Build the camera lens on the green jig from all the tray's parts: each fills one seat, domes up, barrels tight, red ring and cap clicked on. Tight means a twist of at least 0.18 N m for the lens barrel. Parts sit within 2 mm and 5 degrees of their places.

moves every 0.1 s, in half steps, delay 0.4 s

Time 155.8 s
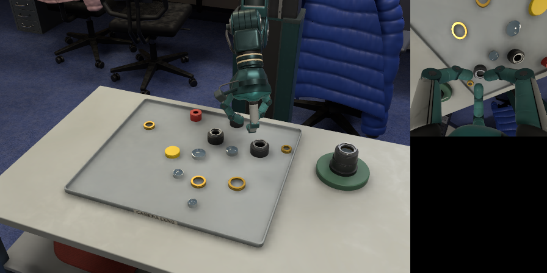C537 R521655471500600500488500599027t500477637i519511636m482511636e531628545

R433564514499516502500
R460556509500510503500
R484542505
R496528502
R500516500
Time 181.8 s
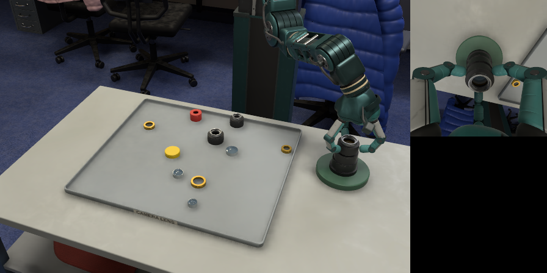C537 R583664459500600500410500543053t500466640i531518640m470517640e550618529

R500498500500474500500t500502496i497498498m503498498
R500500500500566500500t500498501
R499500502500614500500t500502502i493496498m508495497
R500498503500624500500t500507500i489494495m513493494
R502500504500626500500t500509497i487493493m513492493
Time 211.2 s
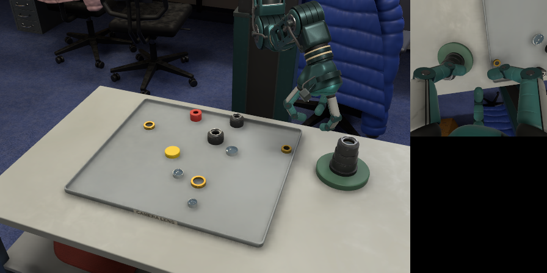C537 R559649466500600499454501589041t500467641i522513635m476514635e542625539

R407546529500518500500t500501500
R412552528502518501500
R422560525502516501500m499500500
R438560520499512502500
R463550512499508502500
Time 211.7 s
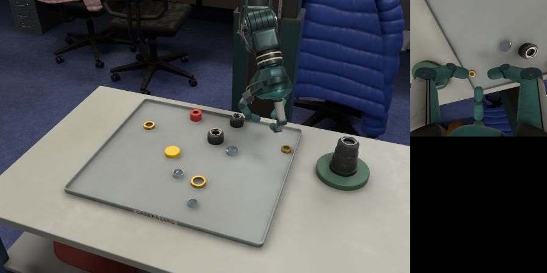C537 R533657474501600500469500595038t500471636i523513636m477513636e533629549

R484536505
R497522500
R500512500
R500506500
R500504500
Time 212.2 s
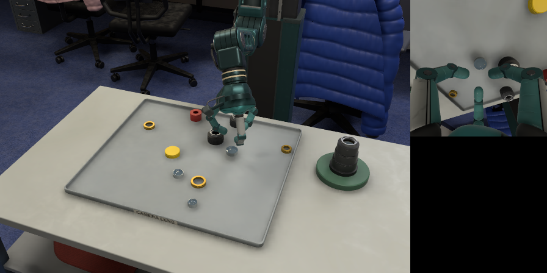C537 R515671479501600500481500598039t500472637i524514636m476514636e530631557

hold
R500500500
hold
hold
R500520500
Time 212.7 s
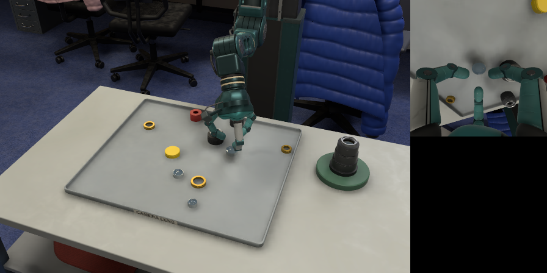C537 R515675480500600500482500598039t500472637i524514636m476514636e531632558

R498540499500502500500
R498550499
R498544499
R500526500
hold
hold
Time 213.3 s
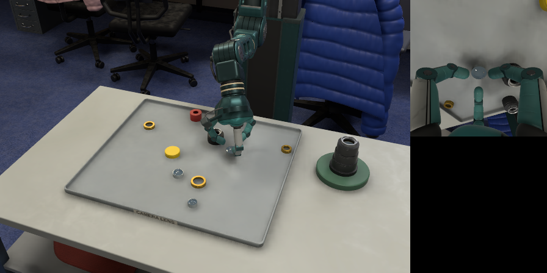C537 R515680479500600500482500598039t500472637i524514636m476514636e531632559

Rt500503500i498499500m502499500
R500500500t500505500i496498500m504498500
hold
Rt500504500i496498500m504498500
Rt500503500i496498500m504498500
Rt500498500i500500501m504498500
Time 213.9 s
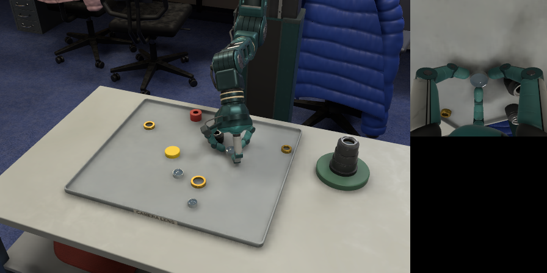C537 R515685479500600500482500598038t500473637i524514636m476514636e531632559

Rt500499499i499499499m501499499
Rt500501498i496498497m503498497
Ri497498498m502499498
hold
Rt500501500
hold
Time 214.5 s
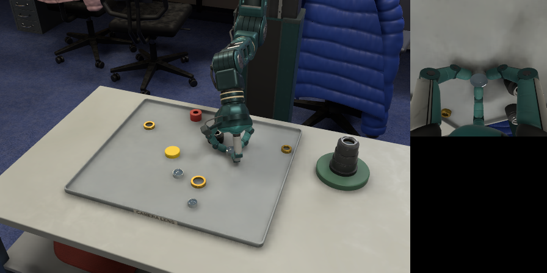C537 R515685479500600500482500598029t500477637i521512637m481511637e531632559

hold
R510474497500496500500
R521450493500490500500
R542432485500482500500
R563430481500476500500
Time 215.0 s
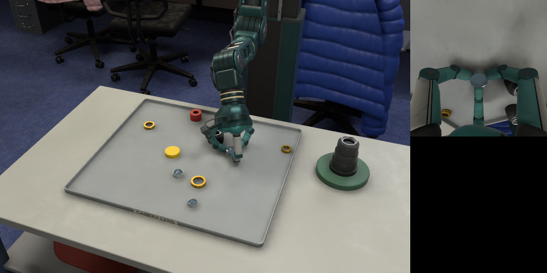C537 R515685479500600500482500598029t500477636i520512636m481511636e531632559

R577430476500470500500
R582438473500468500500t500501499
R585444472501466498500
R588448472501466498500
R591452472501466498500
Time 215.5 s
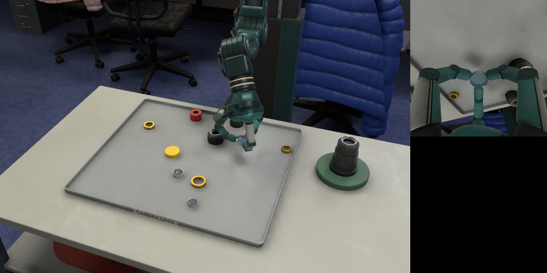C537 R523672477500600500471500596029t500477636i520512636m481511636e532631556

R592458470501466498500
R595460470501468498500
R596464468500468500500
R597470469500468500500
R597476469500468497500
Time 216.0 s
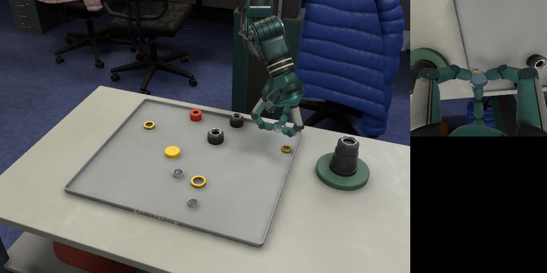C537 R545658470500600500444500583029t500477636i520512636m481511636e536628545

R593490471500470497500
R584504474498474499500
R558518482498484499500i497498499m503499499
R527526491498492499500
R507524498
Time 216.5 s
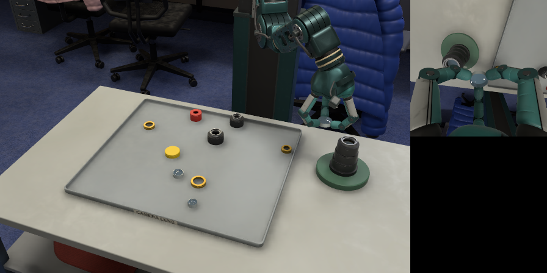C537 R570649462500600501422499563029t500477636i520512636m481511636e545620531

R500516500i498499499m502499499
R499508502
R499504502
R500502500
R500502500
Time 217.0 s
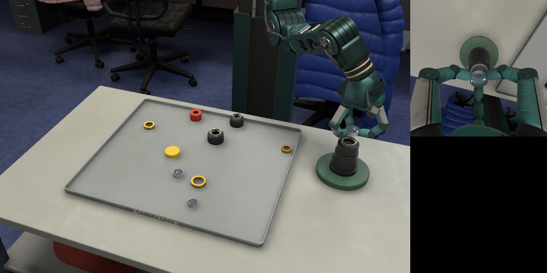C537 R583654458500600500415500552028t500477636i520512636m481511636e551617527

hold
hold
hold
R499514502
R499526502
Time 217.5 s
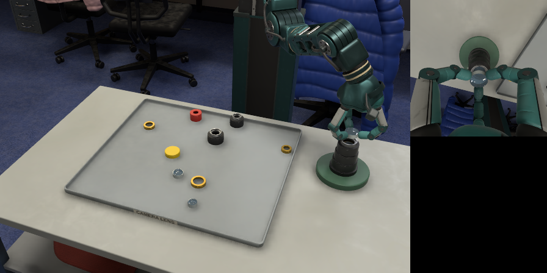C537 R583655458500600500415500552028t500477636i520512636m481511636e551617528

R499526502i497499498
R498516499i498499499
Rt500501500i499500500m501500500
Rt500499500i501500501m500500501
Rt500498500i502501501m499501501
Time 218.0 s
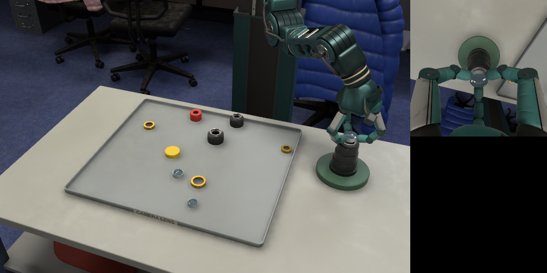C537 R583658459500600500415500552028t500477636i520512636m481511636e550618529

Rt500497500i503501501m498501501
Rt500497500i503502501m497502501
Ri504502501m496502501
Ri504502501
Ri504502501m496502501
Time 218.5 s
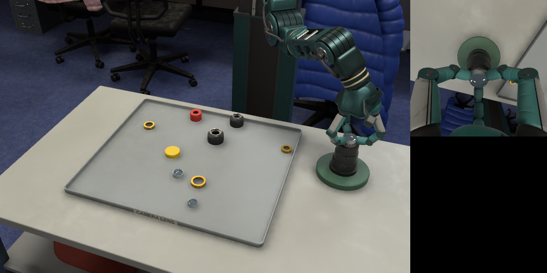C537 R583659458500600500415500552030t500476636i520512636m481511636e550618529

Ri502501501m496502502
Rm496503502
R499500502i499500500
R500498503m495503503
Rm498501501
